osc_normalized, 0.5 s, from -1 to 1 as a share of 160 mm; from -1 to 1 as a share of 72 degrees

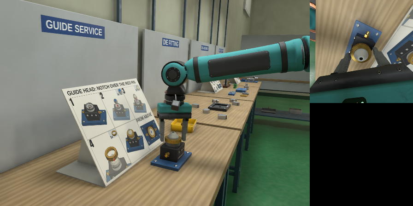R 501 214 85, 0 0 -100, 60 80 0, 67. Camera 5 847 368, 67 -72 -20, -73 -68 3

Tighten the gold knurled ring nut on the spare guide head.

[-0.003, -0.001, 0.005, -0.003, -0.001, 0.785, -0.22]
